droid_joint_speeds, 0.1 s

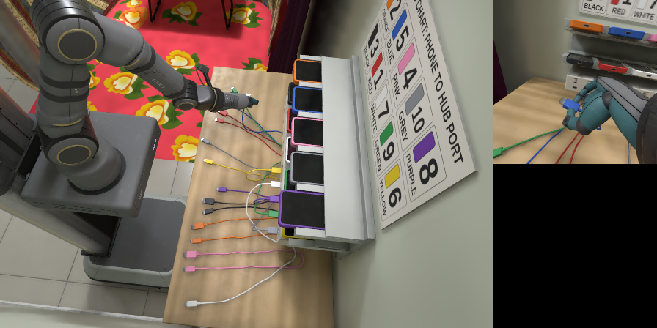R joints -33 17 5 137 24 -35 32, 432 265 104, 27 57 -77, 96 -22 17, 5, tips 15 26 90, 15 51 92, 5 38 53. Torso joints 528. Base. Camera 459 -325 832, -1 46 -89, 99 10 4

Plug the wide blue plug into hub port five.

[-0.24, 0.07, -0.09, -0.16, 1.49, -0.30, -0.56, 1.00, 0.000, 0.000, 0.000, 0.000, 0.000, 0.000, 0.000, 0.000, 0.000, 0.000, 0.000, 0.000, 0.00]
